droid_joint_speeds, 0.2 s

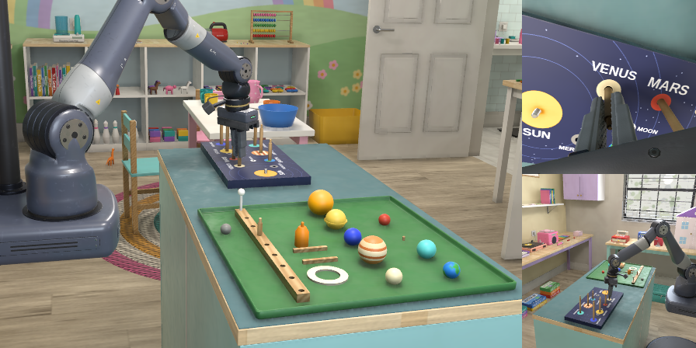R joints -32 45 75 0 54 0, 513 285 63, 8 5 -100, -53 85 0, 9. Torso joints 447. Base. Camera 104 -1400 523, 26 92 -29, 97 -26 3

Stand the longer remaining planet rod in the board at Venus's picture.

[0.00, 0.04, 0.02, 0.00, -0.05, 0.00, 1.00, 0.000, 0.000, 0.000, 0.00]
